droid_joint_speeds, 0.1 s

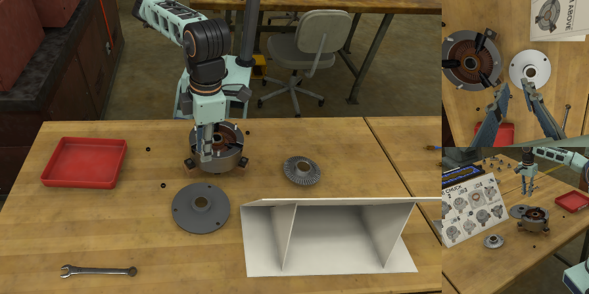R joints 28 55 85 67 -56 99 -77, 591 85 1048, 1 0 -100, 89 45 1, 28. Torso joints 274. Base. Camera 1079 175 1583, -68 -7 -73, -16 99 6

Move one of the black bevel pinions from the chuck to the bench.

[0.82, -0.17, 0.53, 1.15, 0.24, -0.27, -0.22, 0.80, -0.007, 0.000, 0.000, 0.00]
